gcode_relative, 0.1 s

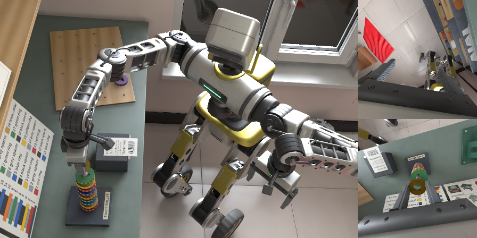R 571 -89 262, -1 0 -100, 71 70 0, 40. L 260 338 285, 0 0 -100, 0 -100 0, 110. Base. Camera 917 488 1323, -50 -37 -78, -69 72 9

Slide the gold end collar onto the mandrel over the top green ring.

T1 G91 G1 X1.3 Y1.5 Z-0.6 A0.0 B0.0 C0.0 S30.2
